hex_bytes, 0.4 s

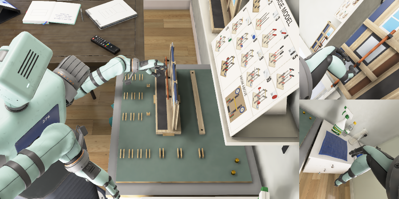R -130 824 388, 0 100 0, 85 0 -53, 81, tips 13 -10 103, 18 89 104, 3 90 105. L 64 992 1013, 79 61 -3, -62 79 -1, 7, tips 15 -26 90, 15 -54 91, 5 -36 60. Base. Camera 1106, 0 76 65, 100 0 0

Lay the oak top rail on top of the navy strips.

80080080080080080000080080080080080080080080080086F561682800800800E797FF8127FF80080080080080481D800800800
